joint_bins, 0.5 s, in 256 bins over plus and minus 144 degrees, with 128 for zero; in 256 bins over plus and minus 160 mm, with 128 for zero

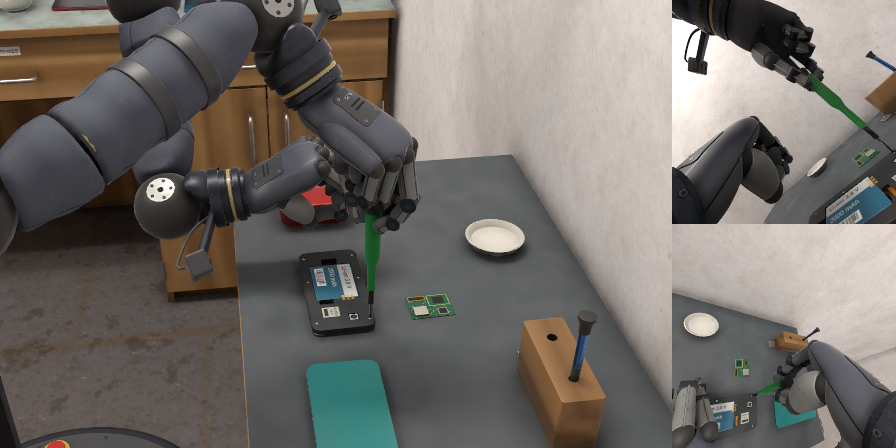R joints 20 25 -44 111 -1 -92 64, 495 -150 1022, 0 0 -100, 94 -34 0, 6, tips 15 34 124, 24 54 126, 6 57 125, -10 43 56, -22 42 51. L joints 21 -2 -86 60 -75 -90 107, 485 -37 961, 84 25 -49, -51 3 -86, 0, tips 21 -44 80, 18 -48 125, 6 -43 74, -10 -40 67, -22 -39 60. Torso joints 924. Base. Camera 509 -868 1489, -6 83 -56, 100 7 -1

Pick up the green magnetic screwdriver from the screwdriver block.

128 128 128 128 128 127 128 0 128 128 128 128 128 128 128 128 128 128 128 128 128 128 128 128 128 128 128 128 128 128 0 128 128 128 128 128 128 128 128 128 128 128 128 128 128 128 128 128 128 128
